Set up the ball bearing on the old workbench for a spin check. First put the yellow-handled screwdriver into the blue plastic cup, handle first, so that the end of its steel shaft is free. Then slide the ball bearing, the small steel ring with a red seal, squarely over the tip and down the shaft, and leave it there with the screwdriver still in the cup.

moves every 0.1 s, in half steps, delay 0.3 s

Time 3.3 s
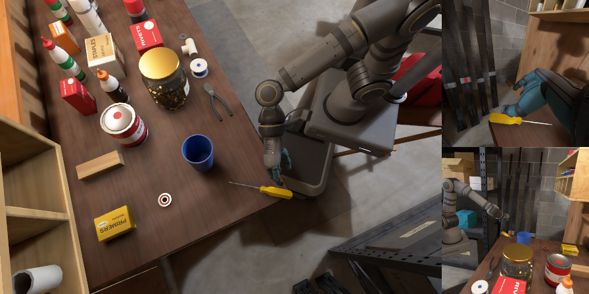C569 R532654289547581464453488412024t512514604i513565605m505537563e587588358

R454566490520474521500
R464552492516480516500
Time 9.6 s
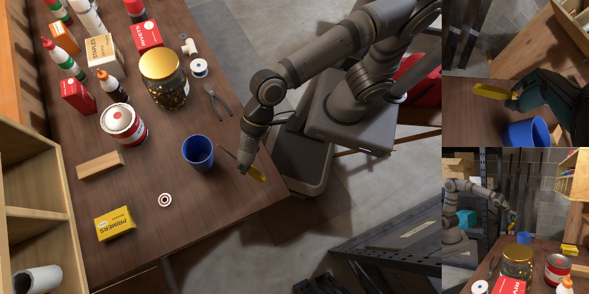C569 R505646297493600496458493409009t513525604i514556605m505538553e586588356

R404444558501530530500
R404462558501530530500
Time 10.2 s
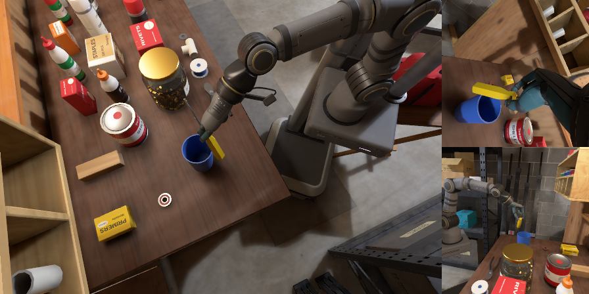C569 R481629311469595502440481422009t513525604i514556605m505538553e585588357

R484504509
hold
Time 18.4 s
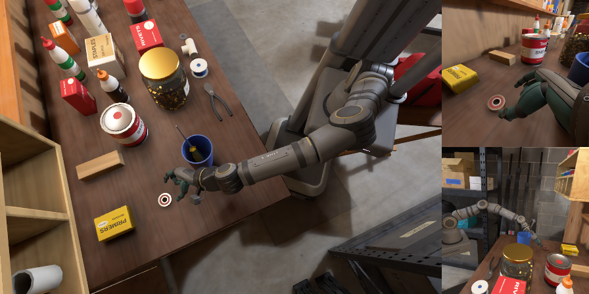C569 R453675285445572458439500579038t513505605i513574606m505537562e568627310

R471538478t500501500i500499500
R470538477t500504500i500497500
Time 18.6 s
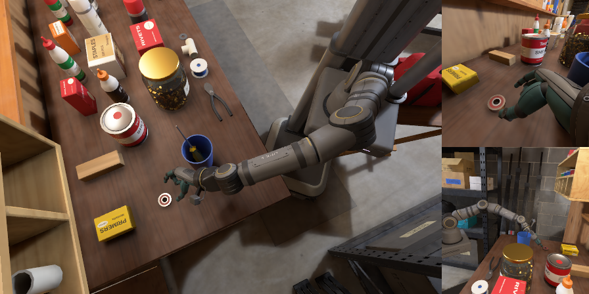C569 R453675285445572458439500579038t513505605i513574606m505537562e568627310

R473534479t501511499i501490499m500500498
R478530483t500502500i500498500m499500500
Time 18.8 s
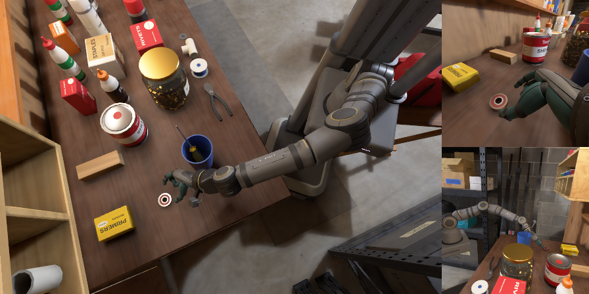C569 R451678283445572458439500579036t513506605i513573606m505537562e567630310

R486522488t500496500i500503500m500500501
Rm500500501
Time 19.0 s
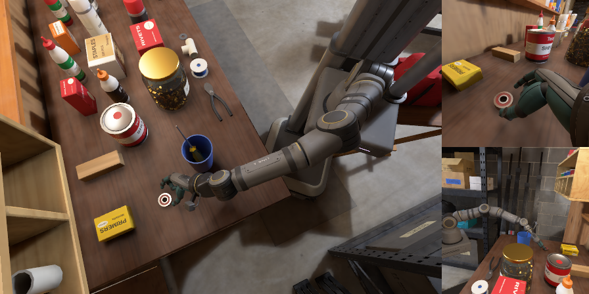C569 R448681281445572458439500579034t513508605i513571606m505537562e563634311

R497506498
hold
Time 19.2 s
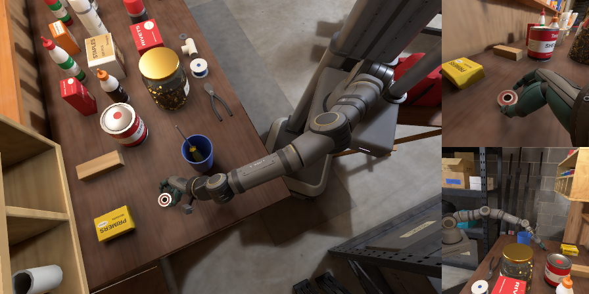C569 R447683280445572458439500579028t513511605i513568605m505537562e560638312

hold
hold
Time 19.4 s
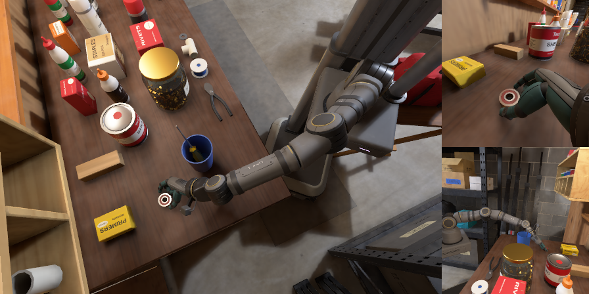C569 R446684279445572458439500579035t513507605i513572605m505537562e559640313

Rt500503500i500498500
Rt500505500i500495500
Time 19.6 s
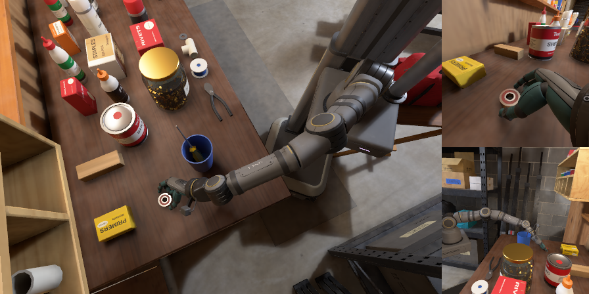C569 R446684279445572458439500579036t513506605i513572605m505537562e559640313

hold
Rt500504500i500495500
Rt500504500i500495500
Ri500495500
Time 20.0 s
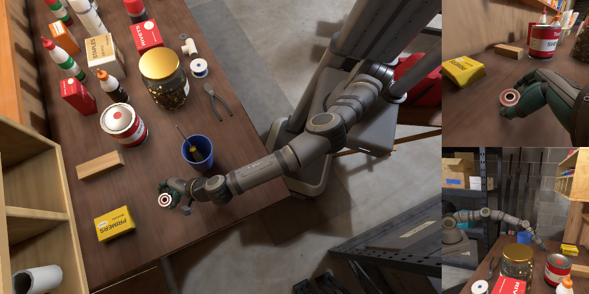C569 R446684279445572458439500579030t513510605i513568605m505537562e559640313

Rt500504500i500495500
Rt500501500i500497500
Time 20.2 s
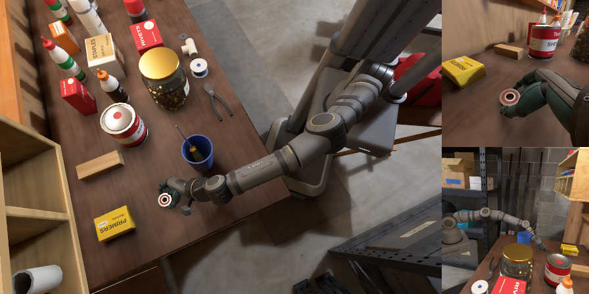C569 R446684279445572458439500579028t513511605i513566605m505537562e559640313

Rt500508499i501492499m500500498
Rt500514498i501486497m500500497
R502498501t501516497i502484496
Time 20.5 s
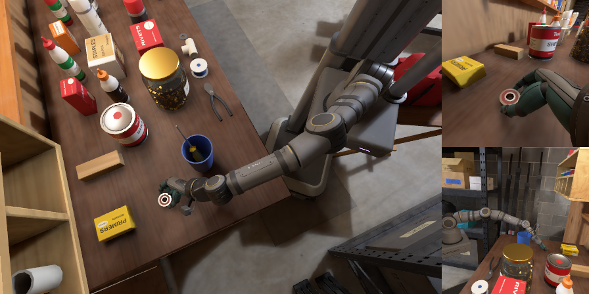C569 R446684279445572458439500579025t513512605i513564606m505537562e559640313

R508476506t501518497i502482496m500500497
R514450512i502483496
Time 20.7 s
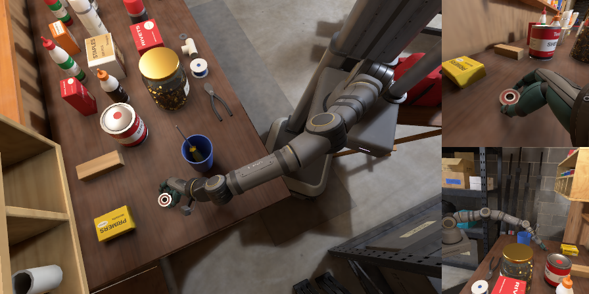C569 R446684279445572458439500579024t513513605i513563606m505537561e559640313

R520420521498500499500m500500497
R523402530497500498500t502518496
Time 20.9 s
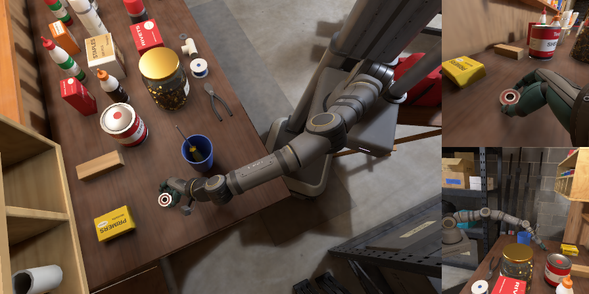C569 R446683280445572458439500579023t513513605i513562605m505537559e559639313

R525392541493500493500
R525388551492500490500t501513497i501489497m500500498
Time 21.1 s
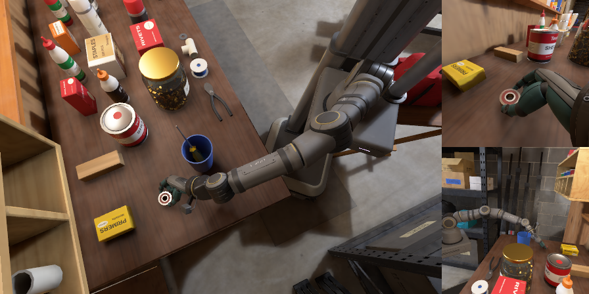C569 R447679280445572458438500579023t513513605i513562605m505537558e561637312

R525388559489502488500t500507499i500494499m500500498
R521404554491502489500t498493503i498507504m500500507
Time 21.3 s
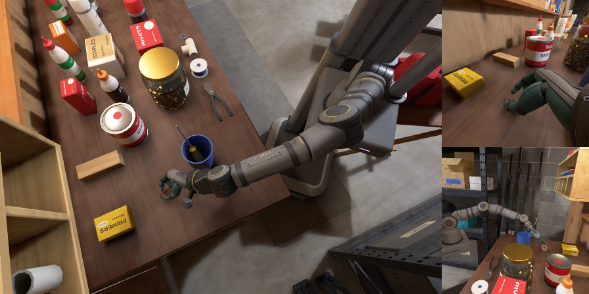C569 R449670283446572457438501579005t514526603i514549603m505537556e563630313

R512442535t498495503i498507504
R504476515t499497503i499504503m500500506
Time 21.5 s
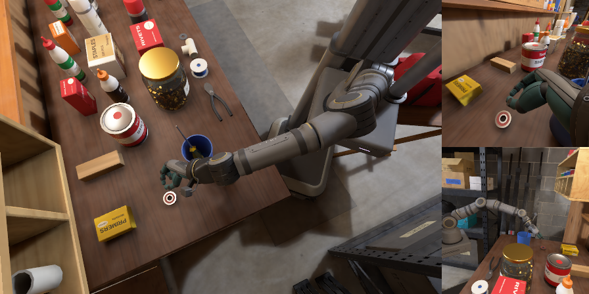C569 R451660287448572455439505579000t514532601i515544601m505537555e566621315

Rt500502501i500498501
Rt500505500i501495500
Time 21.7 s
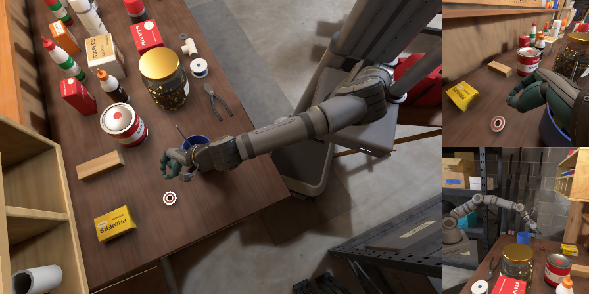C569 R454651293450573453439510579002t513528603i513550605m505536561e568612321

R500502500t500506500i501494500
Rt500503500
